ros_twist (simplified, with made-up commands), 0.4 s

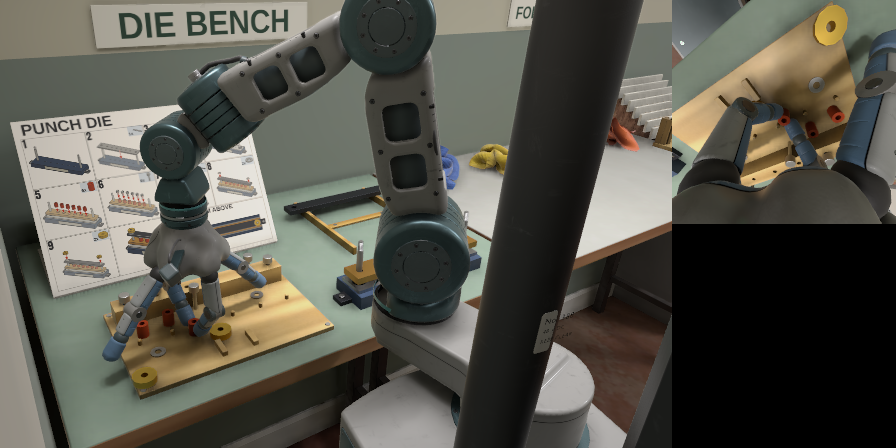R 373 320 31, 0 0 -100, 91 41 0, 11, tips 0 -15 157, 121 0 140, 0 15 157, -121 0 141. Base. Camera -296 411 514, 81 -37 -44, -40 -92 4

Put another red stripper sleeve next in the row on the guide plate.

twist: {linear: {x: 0.002, y: -0.012, z: 0.061}, angular: {x: 0.00, y: 0.00, z: 0.00}}
gripper: {position: 0.000}
thumb: {thumb_x: 0.000, thumb_y: 0.004, thumb_z: 0.002}
index: {index_x: -0.020, index_y: 0.000, index_z: 0.015}
middle: {middle_x: 0.000, middle_y: 0.003, middle_z: 0.003}
ring: {ring_x: 0.018, ring_y: 0.000, ring_z: 0.012}
cmd_vel: {linear: {x: 0.000, y: 0.000}, angular: {z: 0.000}}
